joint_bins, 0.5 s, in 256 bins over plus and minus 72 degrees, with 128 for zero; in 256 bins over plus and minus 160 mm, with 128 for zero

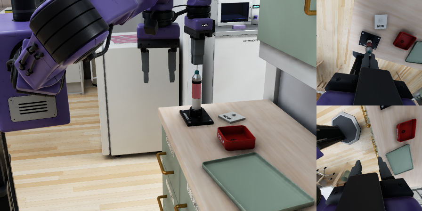R joints 164 65 45 130 -16 -115 19, 340 -242 202, 0 0 -100, 96 -27 0, 50. L joints 129 -6 60 64 -9 -101 86, 508 -71 186, 0 0 -100, 0 -100 0, 5. Torso joints 776. Base. Camera 90 -1077 467, 26 89 -36, 96 -29 -2

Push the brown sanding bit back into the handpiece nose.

128 128 128 128 128 128 128 135 127 128 127 130 126 132 127 0 128 128 128 128
